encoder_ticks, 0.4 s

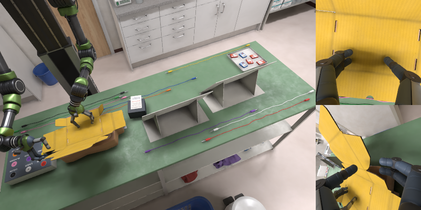R joints 16 20 64 90 -87 50, 675 -166 190, 58 62 -54, 20 -74 -64, 44, tips 0 -31 129, 12 30 130, -12 30 131. L joints -19 0 99 34 -71 92, 519 31 106, 38 1 -92, -8 -100 -4, 74, tips 0 45 145, 12 -44 147, -12 -47 146. Torso joints 786. Base. Camera 1289 301 1078, -57 17 -81, 41 91 -9
2226,2275,2774,3075,1056,2622,44,0,-31,129,12,30,130,-12,30,131,1837,2044,3171,2429,1236,3096,74,0,45,145,12,-44,147,-12,-47,146,786,0,0,2048

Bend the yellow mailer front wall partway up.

2223,2211,2879,3054,1087,2689,44,0,-31,129,12,30,130,-12,30,130,1846,2072,3142,2435,1193,3116,72,0,45,146,12,-44,147,-12,-44,147,786,0,0,2048
